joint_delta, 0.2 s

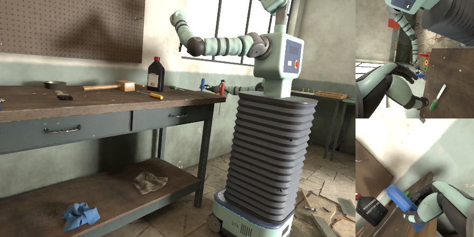R joints 33 13 -11 60 130 -49 4, 589 -59 916, 0 100 3, 100 0 0, 20, tips 13 20 104, 18 52 105, 4 52 105. L joints 48 70 -8 96 150 -110 -45, 473 303 1158, 44 -15 -88, 31 95 0, 46, tips 12 -10 104, 18 -68 105, 3 -68 105. Torso joints 285. Base. Camera -593 1410 1085, 68 -70 -23, -70 -71 9

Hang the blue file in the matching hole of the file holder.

R501493507481506489483485t503520494i499488495m500493497 L500500500500500500500501t500500500i500500500m500500500 B500500500
